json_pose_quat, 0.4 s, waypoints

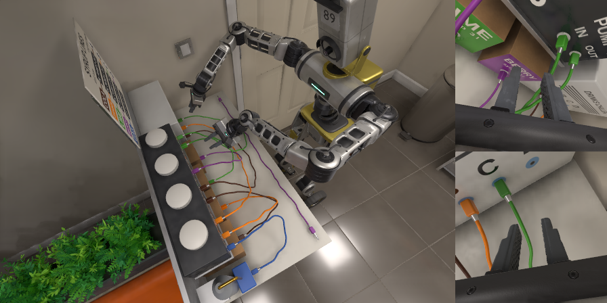R 545 -421 975, 47 -23 -85, -34 -94 7, 27. L 570 -77 1092, 73 -35 -59, 15 -77 63, 27. Base. Camera 660 432 1821, -16 -50 -85, -88 47 -12
{"right": {"position": [0.545, -0.421, 0.975], "rotation": [0.079, 0.950, -0.157, 0.258], "gripper": 0.027}, "left": {"position": [0.570, -0.077, 1.092], "rotation": [0.280, 0.871, 0.197, 0.354], "gripper": 0.027}, "base": [0.000, 0.000, 0.000]}

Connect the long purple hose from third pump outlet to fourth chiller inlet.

{"right": {"position": [0.475, -0.436, 0.952], "rotation": [0.123, 0.891, -0.367, 0.236]}, "left": {"position": [0.484, 0.038, 1.044], "rotation": [0.122, 0.855, 0.339, 0.374]}}
